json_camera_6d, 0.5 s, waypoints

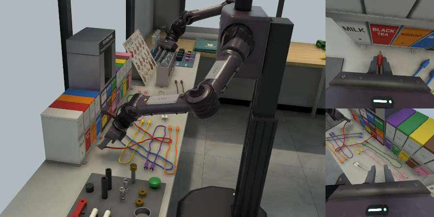R -25 -270 1917, -53 84 -9, -67 -35 65, 24. L -254 155 1474, -60 67 42, 15 -42 89, 14. Base. Camera 1620, 5 -90 -44
{"right": {"position": [-0.025, -0.270, 1.917], "rotation": [-0.517, -0.404, -0.755, -0.673, -0.354, 0.650], "gripper": 0.024}, "left": {"position": [-0.254, 0.155, 1.474], "rotation": [-0.782, -0.605, -0.151, 0.155, -0.423, 0.893], "gripper": 0.014}, "base": [0.000, 0.000, 0.000]}

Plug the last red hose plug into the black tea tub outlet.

{"right": {"position": [-0.025, -0.270, 1.918], "rotation": [-0.516, -0.410, -0.752, -0.672, -0.350, 0.652], "gripper": 0.024}, "left": {"position": [-0.281, 0.150, 1.479], "rotation": [-0.782, -0.605, -0.151, 0.156, -0.423, 0.893], "gripper": 0.000}, "base": [0.000, 0.000, 0.000]}
